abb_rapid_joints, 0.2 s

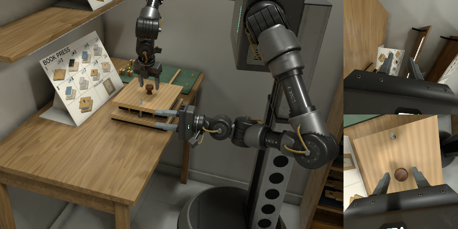R joints 95 -7 -125 90 -70 10 -72, 456 -74 134, -7 -27 -96, -97 23 1, 60. L joints -35 38 -24 132 31 -5 106, 379 295 198, 99 -16 -5, 5 1 100, 40. Torso joints 823. Base. Camera 294 1355 854, 3 -86 -51, -100 -7 6
T_ROB_R: MoveAbsJ [94.6,-6.6,-124.9,90.2,-70.0,10.2,-71.8], vmax, fine, tool0;
T_ROB_R: g_MoveTo 60.4;
T_ROB_L: MoveAbsJ [-34.6,38.2,-23.8,131.8,31.5,-4.6,106.2], vmax, fine, tool0;
T_ROB_L: g_MoveTo 39.7;
Set_torso [823.0];
Set_base [0.0,0.0,0.0];

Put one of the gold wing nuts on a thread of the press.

T_ROB_R: MoveAbsJ [98.1,-3.7,-124.0,94.4,-70.5,10.4,-73.4], vmax, fine, tool0;
T_ROB_R: g_MoveTo 24.4;
T_ROB_L: MoveAbsJ [-34.6,38.1,-23.8,131.9,31.4,-4.7,106.0], vmax, fine, tool0;
